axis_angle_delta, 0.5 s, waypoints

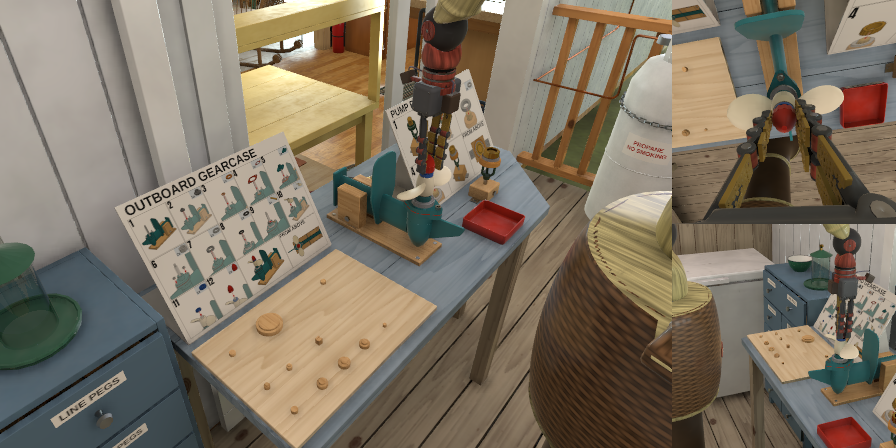R 579 -30 249, 0 0 -100, 13 -99 0, 29. Base. Camera -74 652 764, 67 -45 -60, -56 -83 0

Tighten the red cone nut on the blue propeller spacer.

position: 0.1 0.0 0.0; rotation: -0.01 0.19 0.98 0.2; gripper: 4.3
base: 0.0 0.0 0.0
